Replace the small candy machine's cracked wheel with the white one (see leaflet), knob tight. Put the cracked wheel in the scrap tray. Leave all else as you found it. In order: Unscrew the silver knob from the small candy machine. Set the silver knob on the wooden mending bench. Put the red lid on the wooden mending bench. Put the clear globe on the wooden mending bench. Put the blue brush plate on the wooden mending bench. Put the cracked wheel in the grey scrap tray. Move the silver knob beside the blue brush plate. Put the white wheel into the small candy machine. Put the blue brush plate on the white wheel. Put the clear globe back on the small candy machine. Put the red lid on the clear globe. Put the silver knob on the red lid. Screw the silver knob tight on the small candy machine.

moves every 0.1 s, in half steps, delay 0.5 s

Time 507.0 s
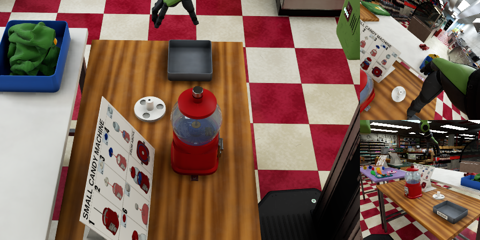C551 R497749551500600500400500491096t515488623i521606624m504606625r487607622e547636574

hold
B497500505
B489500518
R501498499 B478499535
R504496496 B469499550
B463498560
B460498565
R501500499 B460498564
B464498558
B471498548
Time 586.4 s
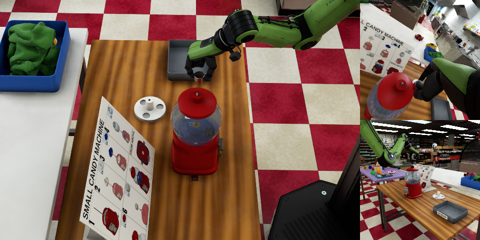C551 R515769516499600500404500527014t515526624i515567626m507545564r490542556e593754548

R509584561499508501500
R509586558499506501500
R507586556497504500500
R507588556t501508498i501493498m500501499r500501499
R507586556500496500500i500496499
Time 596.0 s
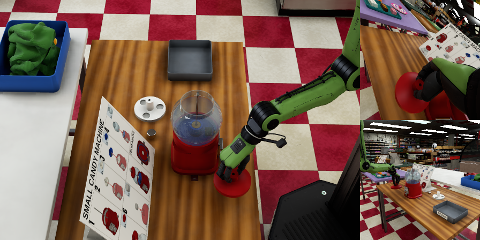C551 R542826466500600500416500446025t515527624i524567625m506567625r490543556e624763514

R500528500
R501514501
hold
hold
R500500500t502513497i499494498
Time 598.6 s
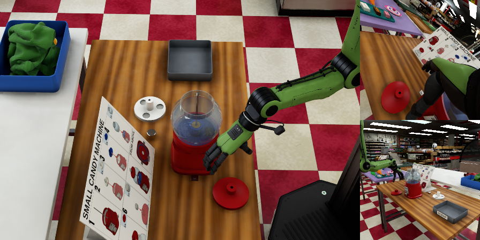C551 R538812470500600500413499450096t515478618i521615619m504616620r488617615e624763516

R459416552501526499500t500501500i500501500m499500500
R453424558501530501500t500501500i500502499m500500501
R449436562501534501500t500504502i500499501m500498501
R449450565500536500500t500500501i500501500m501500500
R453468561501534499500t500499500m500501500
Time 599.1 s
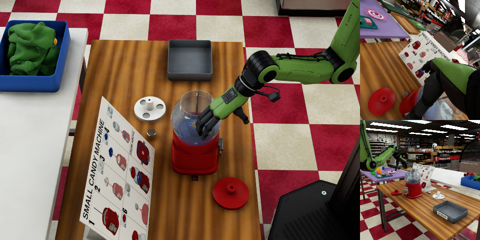C551 R531784479500600499407500463096t515478618i521613620m504614621r488615617e615763521

R462490552501528499500m500502499
R473520535501516501500
R484542520
R496552510
R500554503500496500500
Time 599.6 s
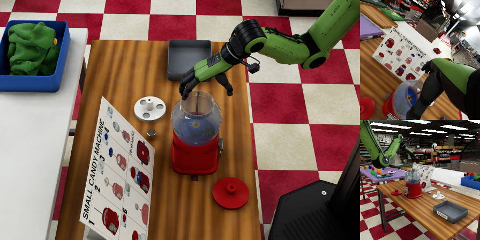C551 R518766495500600500400500494096t515482620i521613620m504613621r488615617e596758530

R500554500500494500500
R500552500500494500500
R500544500
R501532499500496500500
R501516499
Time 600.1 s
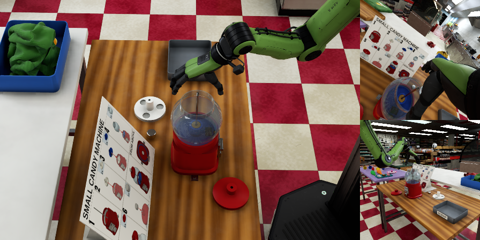C551 R513775502500600500400500503096t515480619i521614620m504615620r488615617e594757537

hold
hold
Rt500503502i500497502m500498502r500497502
Rt500511505i500489506m500489505r500489505
Rt500512505i500487505m500488504r500488504
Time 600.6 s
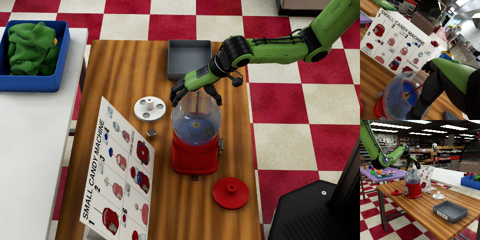C551 R513786502500600500400500499096t515480619i521614620m504615620r488615617e599758538

Rt500511504i500487504m500488503r500488502
Rt500497499i499500500m500490501r500489501
Rt500502501i500495502m500499501r500494500
Rt500514503i500490502m500498500
Rt500526505i500484503m500497501r500498500
Rt500529504i499484502m500494500r500497501
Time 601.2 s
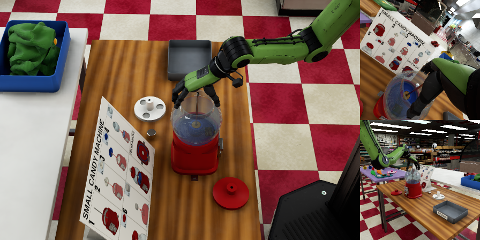C551 R513787502500600500400500499096t515487623i521605624m504606625r488606621e599758538

Rt500528504i499483502m500490500r500496501
Rt500530505i499481502
hold
Rt500530505r500497500
hold
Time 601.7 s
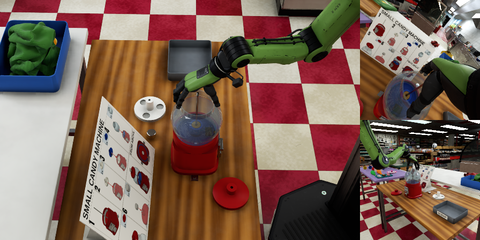C551 R513786502500600500400500499096t515487623i521601625m504602625r488598621e599758538

R500484503499502501500
R499460501499504501500
R497428500500506503500
R500406500500508500500
R500394500500510500500
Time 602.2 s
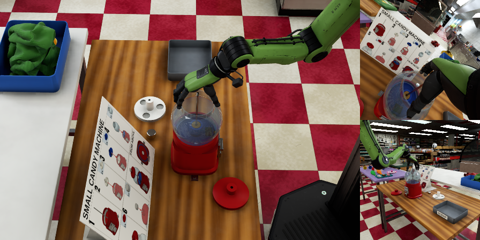C551 R513786502501600500400501499096t515487623i521600625m504601625r487597622e599758537

R500392500500510500500
R500392500500508500500
R500392500501504501500
R501396499503496508500
R501404493503488517500
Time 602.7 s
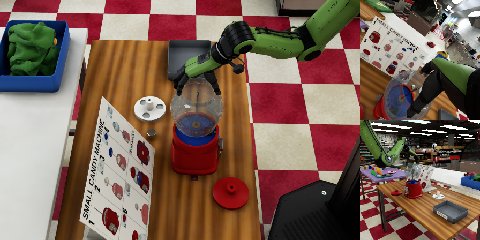C551 R513773502500600500400500504096t515487623i521600625m504601625r487597622e594756537

R498428468500480514500
R493454438499472504500
R487490418500470492500
R482522411501472484500
R484550416501472487500t500531505r501497500
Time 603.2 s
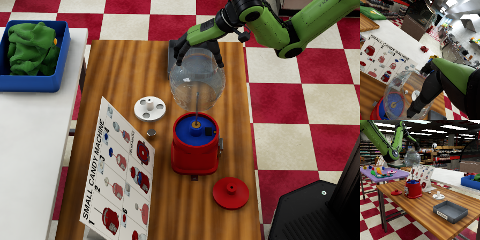C551 R513741502495600501400495507096t515487623i521600625m504601625r487597622e579749532

R488568425500472494500
R493582438500476497500
R494590445500480500500
R495594451499482501500
R495596453499484501500
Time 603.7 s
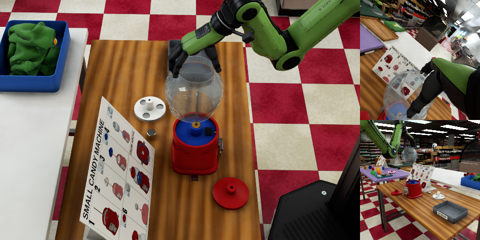C551 R510737483498600500402498481096t515487623i521600625m504601625r487597622e573745516

R493598455500486500500
R493598458499488501500
R495596456499488501500
R496598458499488501500
R495598456499490501500i498483502r501496501
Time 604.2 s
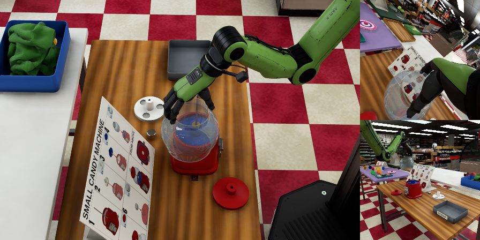C551 R507758468500600500407500462096t515487623i521600625m504601625r487597621e583750507

R493596458499492501500
R493584463499494501500
R496572472499494501500
R497560480
R498550487
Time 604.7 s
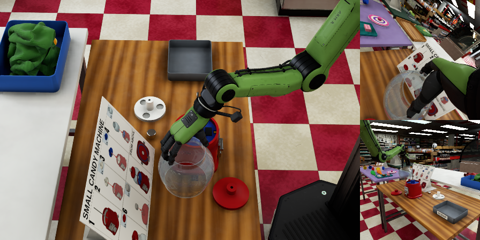C551 R505787455500600500413500450096t515487623i521600625m504601625r488597621e589752502

R500542494
R501542499
R500538500
R499532501
R499520501
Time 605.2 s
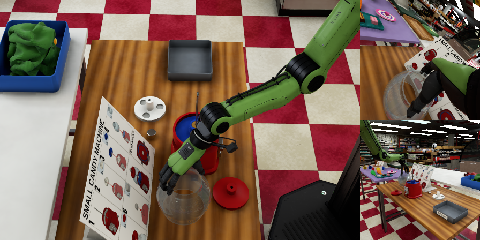C551 R504808446500600500416500445096t515487623i521600625m504601625r488597622e586749497

R500506500500500500500
R501502501t498531505m502492500r501497500
hold
R501504501t498526505i499485502m501493501r501498500
Rt499511503i499494501m500497500r500499500
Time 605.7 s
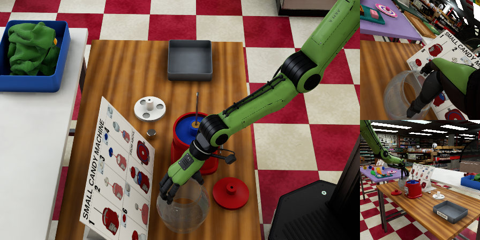C551 R504818446500600500416500446096t515487623i521600625m504601625r488597622e583746496

Rt500499500i499500500m499500500r500500501
Rt500498499i500502500m499502500r500502500
Rt500497498i500503500m500503500r500503500
Rt500496498i500503500m500504500r500504500
Rt500495497i500508497m500507498r500511498
Rt500498498m500506498r500510498
Rt500501501i500504498
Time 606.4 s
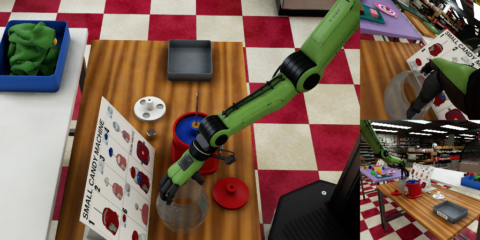C551 R504819446500600500416500446096t515485622i521602624m504602625r487598622e582746496

Rt500504502i500502498
Ri500502499
hold
R500498500i500504498r500501499
R500480500t500496498i500507496m500504498r500504497
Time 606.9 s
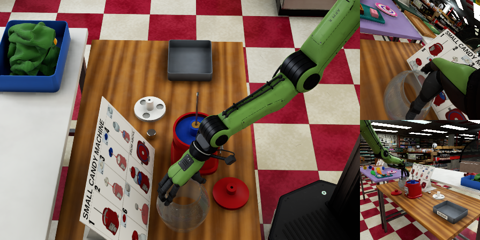C551 R504819446500600500416500446096t515479619i521608623m504610623r487609620e582746496

R500456500i500507496
R500448500t500497498i500507496
R501454499500498500500
R501472499
R500490500i501504497
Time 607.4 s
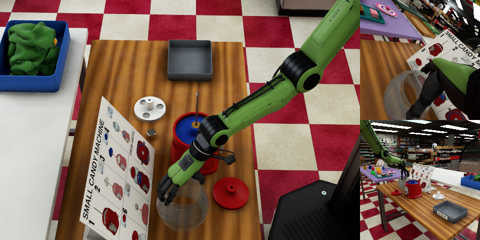C551 R504819446500600500416500446096t515483621i521607624m504611623r487611620e582746496

Ri501504497
Ri501504497
Ri500505497
Ri500503498
Rt500502502i501500500m501498501r500485503
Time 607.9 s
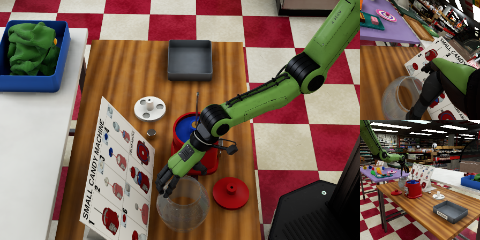C551 R504808446499600499417499445096t515480619i520611622m504615621r487614617e586749497

Rt500505503i502497501m502495502r500450496
Rt500507504i503496502m502493504r502430468
Rt500506503i502498501m502494503r503445452
Rr503476459
hold
Rr500499493
R500498500t500503501i500497501m500497500r500500495
R502484507499506499500t500511501i500489501m500488500
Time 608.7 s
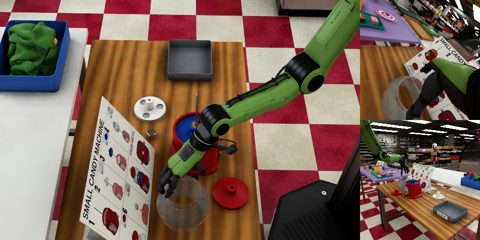C551 R504808446500600500417499445096t515484621i523606624m505610623r488564611e586749497

R503464517496512496500t500512501i500489501m500487500
R506440531491520495500t500512500i500489500m500487500
R507420542489526495500t500512500i500489500m500488500
R510416548487530493500t500511500i500489500m500489500
R508420549486532495500t500507500i500498500m500497500r500500499
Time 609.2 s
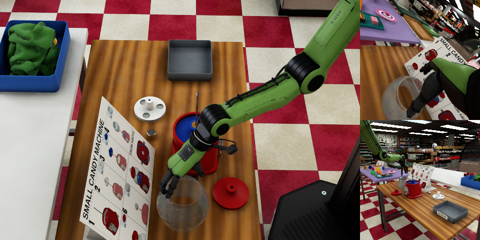C551 R504808446500600500417499445096t515488623i524605624m506606625r490539568e586749497

R510432554486534495500t500502500i500500499m500499500
R511444555486534495500t500504500i500498500m500498500
R513456559486534498500t500513499i500492499m500492499r500501498
R513464562487534499500t500501500i500498500m500499500r500500501
R514474566489532500500i500499500m500500501r500500501
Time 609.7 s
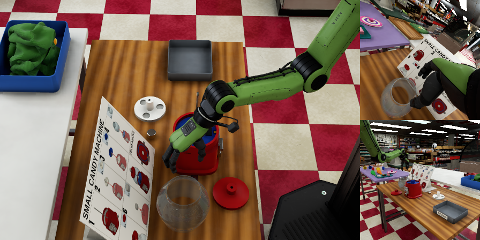C551 R506790455503599490407499463063t515507624i524586626m506586625r490540566e590753503

R516482568487532502500i500502501m500502501
R517490572487534502500
R517496577487534502500
R519500579489534503500
R519502582487532505500
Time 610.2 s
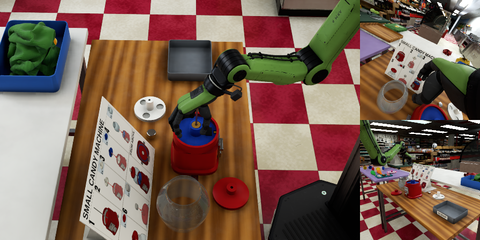C551 R509775470500597476400498495048t515517624i524580625m506580624r490540565e594757514

R521510586487534505500
R521520586486532506500
R519542579483528506500
R516568570482520505500
R508586546485508505500
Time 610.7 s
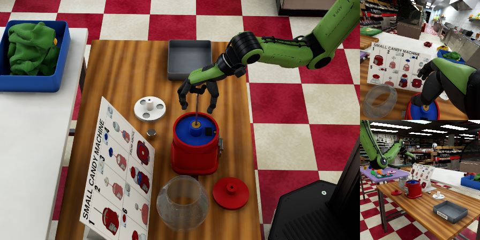C551 R513773489488593466404497527056t515511624i524583626m506582626r490540566e601759534

R500592520487498505500
R496582499490494504500
R493564487494494503500
R491552480497494503500
R488546478499494501500
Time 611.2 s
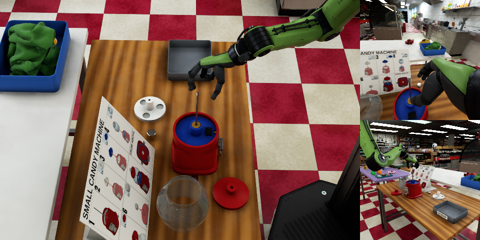C551 R518780509474587459414498551056t515511624i524583626m506582626r490540566e613755560

R487544476500496500500
R487542473500496500500
R488538475500496500500
R490530479500496500500
R494518489
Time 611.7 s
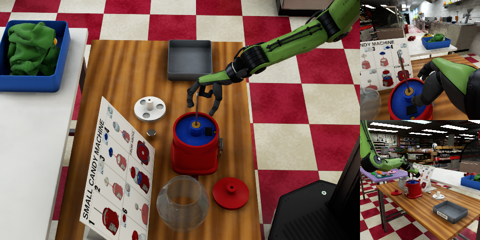C551 R517802511472582450412500548056t515511624i524583626m506582626r490540566e618757557

hold
hold
hold
R500500500
Rt500508500i500494500m500493500
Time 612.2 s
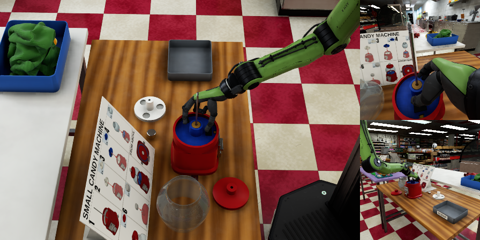C551 R514813504474582448410500544056t515511624i524583626m506582626r490540566e615760547

Rt500513500i500489500m500488500
Rt500512500i500488500m500488500
Rt500511500i500486500m500487500
Rt500500499i500498499m500498499
Rt500507498i499498498m500498498r500500498
Rt501514497i499497498m500496497r500500497
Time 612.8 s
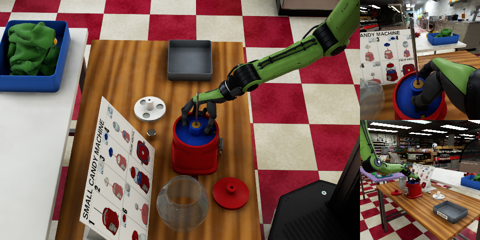C551 R514814504475582448410500544053t515512624i524581626m506581626r490540566e615760546

Rt501516497i499495499
Ri500493499m500493498r500500497
Rm499492498r500500497
hold
Rr500500497
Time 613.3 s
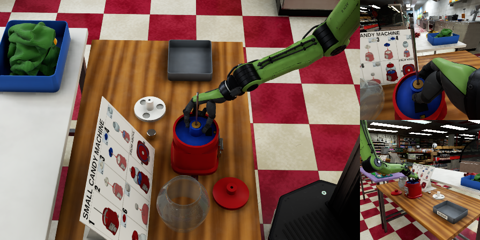C551 R514814504475582448410500544037t515519624i524571625m506571626r490540566e615760546

hold
R500490500i499493499r500501497
R500470500
R501448501500502500500
R501428501500504500500m500493498r500501499
R501416499500506500500
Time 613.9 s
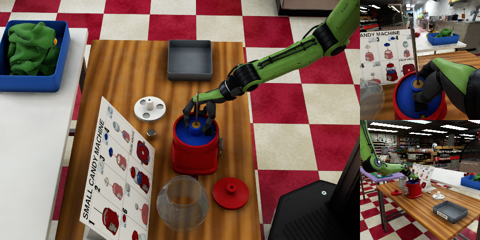C551 R514814504475582448410500544035t515521624i524571625m506572625r490540560e615760546

R500414497500506500500
R500414497500508500500r499501499
R500414497500508500500
R503414497500508500500
R503414497500510500500
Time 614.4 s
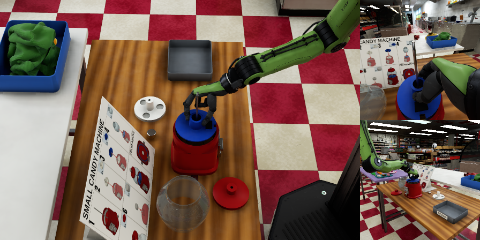C551 R514803504473582449411500546035t515521624i524571626m506571625r490541557e615759550

R503416500500510500500
R503416503500512500500
R513428518500514500500
R532458550501518499500
R550490575501522499500
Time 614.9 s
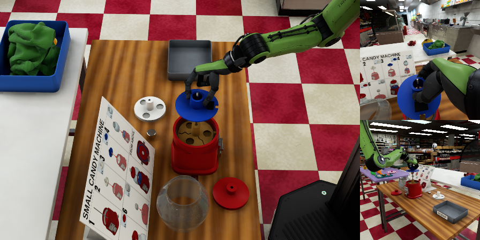C551 R513782504470582451414500552035t515521624i524571626m506571625r489543556e611757554

R556518586501520499500
R553542584503514497500
R544562570503504494500
R534578557503496491500
R524588545501484493500
